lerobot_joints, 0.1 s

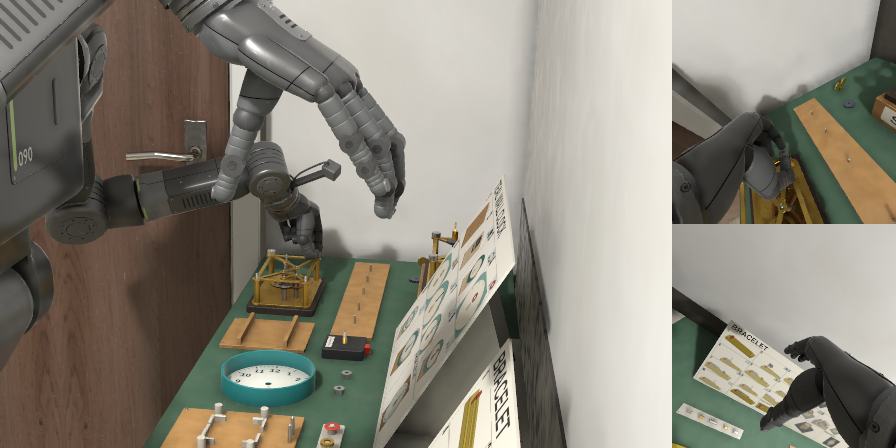R joints 77 69 -37 109 -104 99 -149, 428 -371 434, 0 0 -100, 100 0 0, 96, tips 15 -12 123, 21 106 124, 4 106 125, -13 107 122, -28 104 102. L joints -18 32 30 106 4 -78 77, 297 609 56, 26 3 -96, -3 -100 -4, 3, tips 18 -33 106, 18 -59 108, 7 -44 67, -10 -42 60, -21 -40 55. Torso joints 387. Base. Camera 540 -1077 621, -12 95 -28, 99 13 2
{"right_j1.pos": 76.6, "right_j2.pos": 69.0, "right_j3.pos": -37.1, "right_j4.pos": 109.2, "right_j5.pos": -103.8, "right_j6.pos": 99.4, "right_j7.pos": -148.7, "right_grip.pos": 100, "right_thumb_x.pos": 14.9, "right_thumb_y.pos": -12.1, "right_thumb_z.pos": 123.1, "right_index_x.pos": 21.1, "right_index_y.pos": 105.6, "right_index_z.pos": 124.2, "right_middle_x.pos": 3.9, "right_middle_y.pos": 106.3, "right_middle_z.pos": 125.3, "right_ring_x.pos": -12.5, "right_ring_y.pos": 106.7, "right_ring_z.pos": 121.6, "right_little_x.pos": -28.1, "right_little_y.pos": 104.4, "right_little_z.pos": 102.2, "left_j1.pos": -17.6, "left_j2.pos": 32.4, "left_j3.pos": 30.3, "left_j4.pos": 106.1, "left_j5.pos": 3.5, "left_j6.pos": -77.6, "left_j7.pos": 77.5, "left_grip.pos": 3, "left_thumb_x.pos": 17.6, "left_thumb_y.pos": -33.3, "left_thumb_z.pos": 106.4, "left_index_x.pos": 18.3, "left_index_y.pos": -58.8, "left_index_z.pos": 108.3, "left_middle_x.pos": 6.6, "left_middle_y.pos": -44.3, "left_middle_z.pos": 67.4, "left_ring_x.pos": -10.2, "left_ring_y.pos": -41.7, "left_ring_z.pos": 60.1, "left_little_x.pos": -21.3, "left_little_y.pos": -40.0, "left_little_z.pos": 54.6, "t1.pos": 387.2, "forward.pos": 0.0, "left.pos": 0.0, "turn_left.pos": 0.0}

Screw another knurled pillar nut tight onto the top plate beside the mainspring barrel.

{"right_j1.pos": 76.6, "right_j2.pos": 69.0, "right_j3.pos": -37.1, "right_j4.pos": 109.2, "right_j5.pos": -103.8, "right_j6.pos": 99.3, "right_j7.pos": -148.7, "right_grip.pos": 100, "right_thumb_x.pos": 14.9, "right_thumb_y.pos": -12.0, "right_thumb_z.pos": 123.1, "right_index_x.pos": 21.1, "right_index_y.pos": 105.6, "right_index_z.pos": 124.3, "right_middle_x.pos": 3.9, "right_middle_y.pos": 106.3, "right_middle_z.pos": 125.3, "right_ring_x.pos": -12.6, "right_ring_y.pos": 106.7, "right_ring_z.pos": 121.6, "right_little_x.pos": -28.2, "right_little_y.pos": 104.3, "right_little_z.pos": 102.2, "left_j1.pos": -16.7, "left_j2.pos": 33.4, "left_j3.pos": 29.3, "left_j4.pos": 105.6, "left_j5.pos": 3.5, "left_j6.pos": -79.7, "left_j7.pos": 76.8, "left_grip.pos": 5, "left_thumb_x.pos": 17.6, "left_thumb_y.pos": -31.7, "left_thumb_z.pos": 106.4, "left_index_x.pos": 18.2, "left_index_y.pos": -59.7, "left_index_z.pos": 108.1, "left_middle_x.pos": 6.6, "left_middle_y.pos": -44.3, "left_middle_z.pos": 66.4, "left_ring_x.pos": -10.4, "left_ring_y.pos": -42.0, "left_ring_z.pos": 59.5, "left_little_x.pos": -20.8, "left_little_y.pos": -39.9, "left_little_z.pos": 54.7, "t1.pos": 387.2, "forward.pos": 0.0, "left.pos": 0.0, "turn_left.pos": 0.0}
